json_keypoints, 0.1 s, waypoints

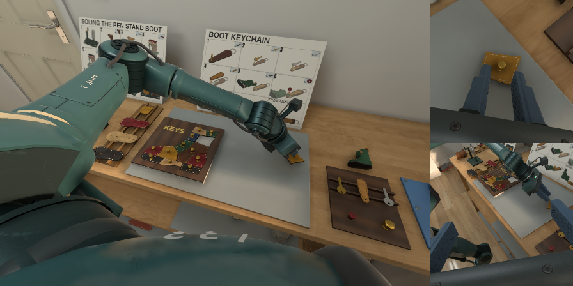R 300 -248 373, 20 91 -36, 98 -20 3, 110. L 543 55 66, 52 -38 -76, -59 -80 -1, 25. Base. Head 32 47. Camera 97 42 503, 58 36 -73, 53 -85 0
{"right": {"points": [276.4, -357.3, 415.9, 236.6, -234.9, 370.8, 363.8, -261.1, 374.5]}, "left": {"points": [480.3, 100.5, 157.6, 529.7, 36.9, 65.8, 556.5, 73.1, 66.2]}, "base": [0.0, 0.0, 0.000], "head": [0.561, 0.823]}

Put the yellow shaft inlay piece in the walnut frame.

{"right": {"points": [276.4, -357.4, 415.7, 236.6, -234.9, 370.6, 363.9, -261.2, 374.3]}, "left": {"points": [501.0, 85.5, 125.0, 549.8, 20.9, 33.5, 577.1, 56.8, 33.8]}, "base": [0.2, -0.2, 0.000], "head": [0.552, 0.820]}
